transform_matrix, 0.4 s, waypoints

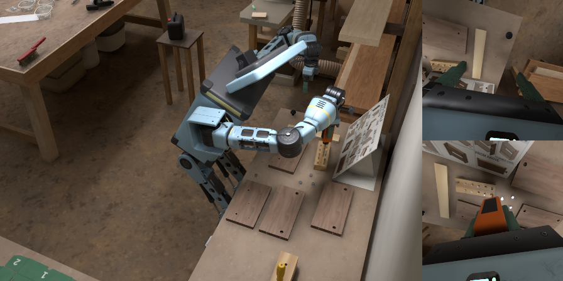R 500 49 1028, 0 0 -100, 50 -87 0, 42. L 325 349 1050, 1 0 -100, -1 100 0, 110. Base. Camera 677 -1434 2312, -34 65 -68, 91 42 -5
right matrix: 0.866 0.500 -0.002 0.500 0.500 -0.866 0.002 0.049 -0.001 -0.002 -1.000 1.028; gripper: 0.042
left matrix: -1.000 -0.011 0.008 0.325 -0.011 1.000 -0.002 0.349 -0.008 -0.002 -1.000 1.050; gripper: 0.110
base: 0.000 0.000 0.000

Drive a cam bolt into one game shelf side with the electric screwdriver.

right matrix: 0.866 0.500 -0.003 0.508 0.500 -0.866 0.002 0.053 -0.001 -0.003 -1.000 1.017; gripper: 0.032
left matrix: -1.000 -0.011 0.008 0.324 -0.011 1.000 -0.002 0.349 -0.008 -0.002 -1.000 1.050
